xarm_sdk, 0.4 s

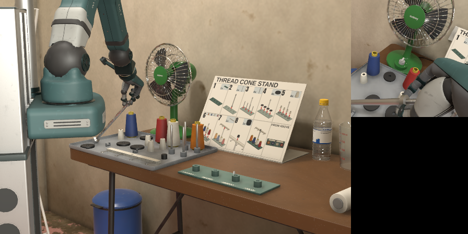R 257 496 934, -24 32 -92, 80 60 0, 8, tips 16 31 124, 16 63 126, 6 45 63. Base. Camera 114 -1384 1233, 17 97 -19, 99 -17 0
arm.set_servo_cartesian([256.8, 495.8, 933.8, 179.9, -23.8, 126.8])
arm.set_gripper_position(68)
arm.move_thumb(15.7, 31.2, 124.2)
arm.move_index(15.9, 63.1, 125.8)
arm.move_middle(6.3, 44.6, 62.9)
base.move(0.0, 0.0, 0.0)

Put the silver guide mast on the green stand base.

arm.set_servo_cartesian([205.2, 562.6, 991.2, 180.0, -31.1, 127.7])
arm.set_gripper_position(0)
arm.move_thumb(16.5, 39.6, 122.0)
arm.move_index(16.5, 54.0, 122.9)
arm.move_middle(6.2, 44.7, 62.7)
